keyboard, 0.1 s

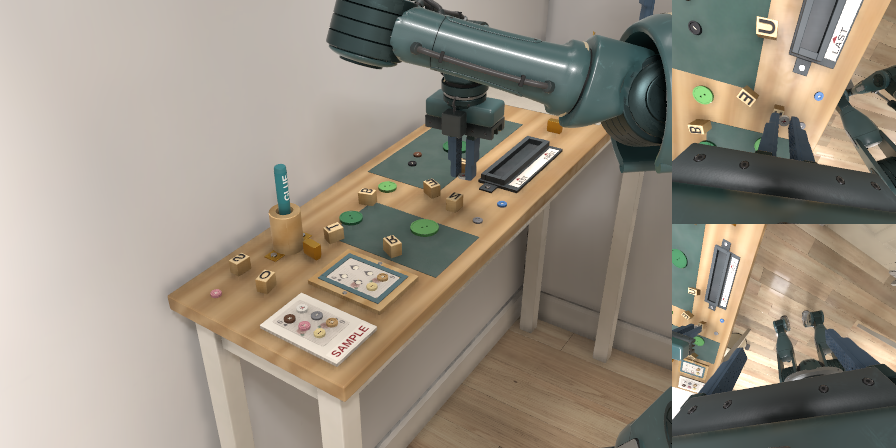R 477 330 1034, 0 100 0, 100 0 2, 110. L 169 560 1037, 2 100 1, 82 -1 -57, 15. Base. Camera 1508, -3 53 85, 100 6 0

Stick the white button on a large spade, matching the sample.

L> a5 s4 q1 x5
